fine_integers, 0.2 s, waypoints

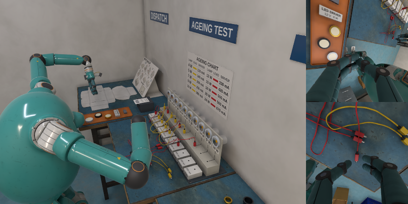R 384 -221 61, -3 -2 -100, 47 -88 0, 25, tips 0 -22 145, 12 20 146, -12 20 146. L 360 395 230, -2 -51 -86, -3 -86 51, 0, tips 0 5 144, 12 -3 146, -12 -3 146. Base. Camera 36 -984 824, 44 78 -45, 86 -51 -3
38448,-22089,6067,30379,7536,-526,2468,0,-2152,14541,1152,2036,14634,-1151,2018,14618,36004,39523,23001,26046,-456,-172,0,0,540,14443,1151,-279,14589,-1151,-263,14619,0,0,0

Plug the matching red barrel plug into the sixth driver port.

38398,-22145,3958,30343,7669,-540,2462,0,-2202,14553,1151,1997,14628,-1152,2003,14611,36001,39521,23001,26046,-456,-173,49,0,409,14436,1151,-246,14505,-1151,-224,14564,1,12,-1
